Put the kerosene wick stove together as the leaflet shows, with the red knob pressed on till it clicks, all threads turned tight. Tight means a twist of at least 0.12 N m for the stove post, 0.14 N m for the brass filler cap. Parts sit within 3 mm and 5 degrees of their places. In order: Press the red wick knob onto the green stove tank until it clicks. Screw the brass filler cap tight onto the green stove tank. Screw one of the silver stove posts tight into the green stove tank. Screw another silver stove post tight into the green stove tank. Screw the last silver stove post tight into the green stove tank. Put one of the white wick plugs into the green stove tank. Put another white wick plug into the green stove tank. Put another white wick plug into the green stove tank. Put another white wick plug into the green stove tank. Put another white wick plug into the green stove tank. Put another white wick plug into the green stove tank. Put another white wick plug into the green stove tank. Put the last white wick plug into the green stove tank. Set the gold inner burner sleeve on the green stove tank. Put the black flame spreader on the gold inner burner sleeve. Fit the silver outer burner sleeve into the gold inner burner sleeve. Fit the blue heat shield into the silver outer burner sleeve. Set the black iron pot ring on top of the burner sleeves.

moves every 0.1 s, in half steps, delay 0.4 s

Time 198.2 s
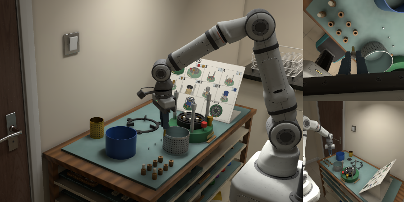C521 R518663600511599504462501593011e591557582

R540484596500504500500
R546484594500504500500
R554484591
R560484585502502499500
R564484582502504499500
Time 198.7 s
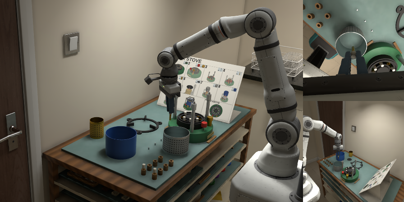C521 R525659628511599504465500594011e594557590

R568488579502504499500
R572494578
R572504575502502499500
R564524569
R555544558500502500500
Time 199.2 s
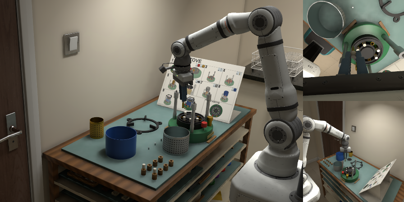C521 R541655652511599503468500595011e600556596

R540564542500502500500
R526574528502502499500
R511562514
R504540505
R502518499
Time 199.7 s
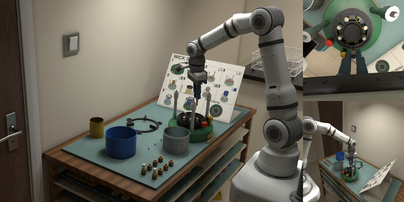C521 R558661671511599503470500595011e604557604

hold
hold
hold
R500500500
R498504501
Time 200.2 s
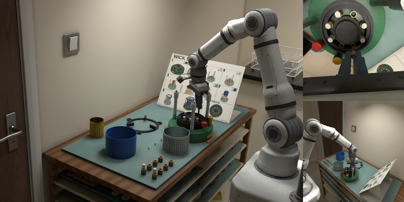C521 R561673673512599504471500596011e600560610

R500508503
R501508502
R502508499
R499510498
R500512500
R500510500
R502510499
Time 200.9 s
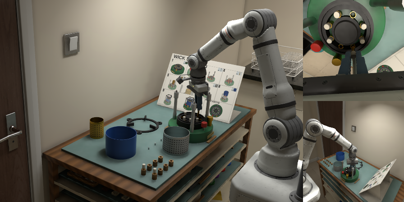C521 R561674674512599504471500596011e600561611

R502512499
R500514500
R500512500
R500512500
R500512500
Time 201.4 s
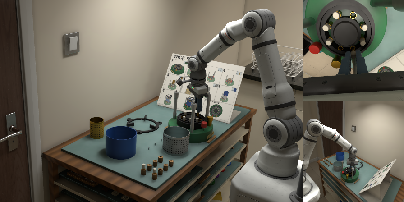C521 R561677674512599504471500596011e599561612

R500514500
R502514499
R502514499
R500514500
hold
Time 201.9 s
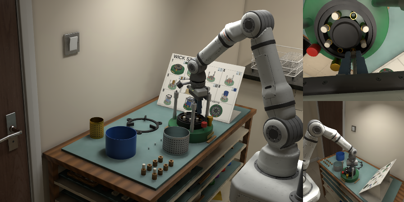C521 R561679674512599504471500596011e598562613

R500500500
hold
hold
hold
hold
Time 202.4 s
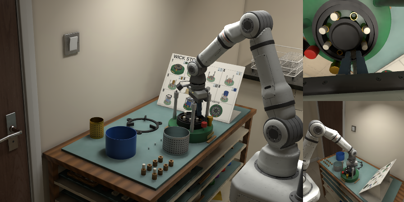C521 R561682673512599504471500596011e597563614

hold
R500500500500500500510
R500500500500500500506
hold
hold
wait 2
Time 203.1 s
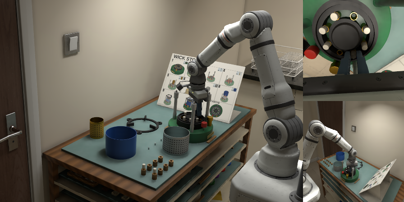C521 R561682673512599504471500596018e597563614

R500482500
R497462497498500501507
R482448484
R463446468
R442460449500500503500
R429478436
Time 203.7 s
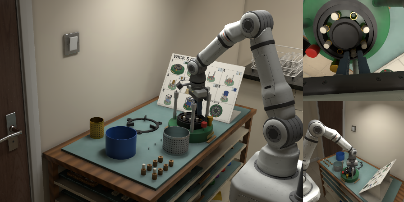C521 R561679673512599503471500596017e598562614

R423494431
R422504430500500503500
R424512430498500504500
R426516429498500504500
R428516428498500504500
